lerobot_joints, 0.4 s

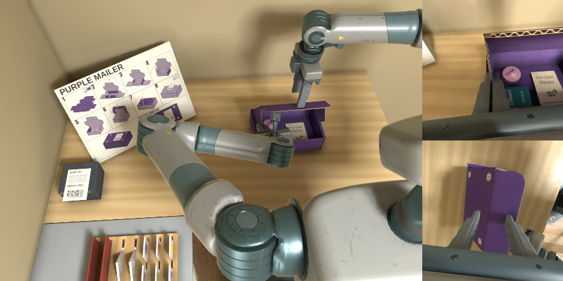R joints 97 16 -96 94 -83 85 -13, 595 -6 243, -1 0 -100, -100 -1 1, 53. L joints 68 30 -105 129 8 -97 108, 586 104 107, 79 3 -61, 6 -100 4, 2. Torso joints 763. Base. Camera -111 297 1081, 56 -2 -83, -8 -100 -3
{"right_j1.pos": 97.5, "right_j2.pos": 16.1, "right_j3.pos": -96.5, "right_j4.pos": 94.5, "right_j5.pos": -83.0, "right_j6.pos": 85.2, "right_j7.pos": -13.2, "right_grip.pos": 41, "left_j1.pos": 67.9, "left_j2.pos": 30.0, "left_j3.pos": -104.7, "left_j4.pos": 128.6, "left_j5.pos": 8.0, "left_j6.pos": -97.4, "left_j7.pos": 107.6, "left_grip.pos": 2, "t1.pos": 762.8, "forward.pos": 0.0, "left.pos": 0.0, "turn_left.pos": 0.0}

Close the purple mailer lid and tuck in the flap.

{"right_j1.pos": 93.9, "right_j2.pos": 16.4, "right_j3.pos": -98.7, "right_j4.pos": 96.3, "right_j5.pos": -87.4, "right_j6.pos": 82.0, "right_j7.pos": -11.3, "right_grip.pos": 52, "left_j1.pos": 68.0, "left_j2.pos": 30.0, "left_j3.pos": -104.4, "left_j4.pos": 128.6, "left_j5.pos": 8.6, "left_j6.pos": -97.4, "left_j7.pos": 107.5, "left_grip.pos": 0, "t1.pos": 762.7, "forward.pos": 0.0, "left.pos": -0.1, "turn_left.pos": 0.0}
